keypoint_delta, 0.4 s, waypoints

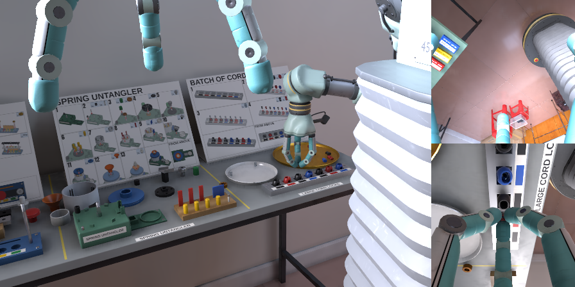R 218 482 1127, -1 100 0, -10 0 -100, 6, tips 0 -11 146, 9 5 146, -10 6 147. L -49 56 317, 0 100 0, -15 0 99, 142, tips 0 82 147, 71 -41 147, -71 -41 147. Base. Camera 553, -2 34 94, 100 5 0

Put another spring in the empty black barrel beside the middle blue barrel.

R501521500499500495500500504t500501499i497498499m502499499 L500500500 B500500500
